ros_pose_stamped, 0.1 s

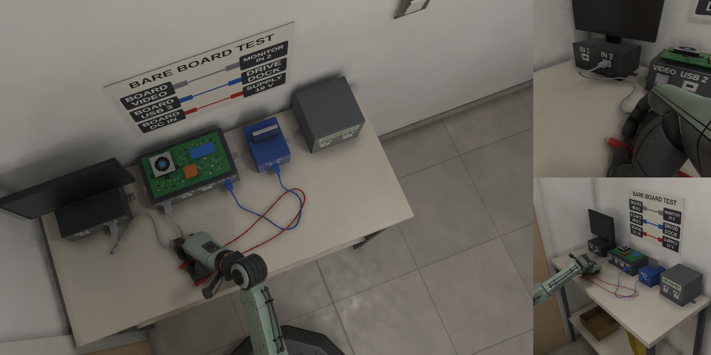R 542 160 -1, -12 51 -85, 95 30 4, 10, tips 23 36 128, 23 77 130, 8 53 90, -13 49 79. Camera 354 -27 1418, 25 -7 -97, -28 -96 0
pose: {position: {x: 0.5417, y: 0.1598, z: -0.0012}, orientation: {x: -0.566, y: -0.779, z: -0.175, w: 0.205}}
gripper: {position: 0.0097}
thumb: {thumb_x: 0.0226, thumb_y: 0.0362, thumb_z: 0.1279}
index: {index_x: 0.0233, index_y: 0.0775, index_z: 0.1303}
middle: {middle_x: 0.0080, middle_y: 0.0525, middle_z: 0.0899}
ring: {ring_x: -0.0134, ring_y: 0.0488, ring_z: 0.0794}

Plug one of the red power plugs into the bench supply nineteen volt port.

pose: {position: {x: 0.5419, y: 0.1594, z: -0.0022}, orientation: {x: -0.566, y: -0.779, z: -0.176, w: 0.205}}
gripper: {position: 0.0101}
thumb: {thumb_x: 0.0216, thumb_y: 0.0361, thumb_z: 0.1289}
index: {index_x: 0.0233, index_y: 0.0765, index_z: 0.1303}
middle: {middle_x: 0.0072, middle_y: 0.0526, middle_z: 0.0896}
ring: {ring_x: -0.0134, ring_y: 0.0488, ring_z: 0.0795}
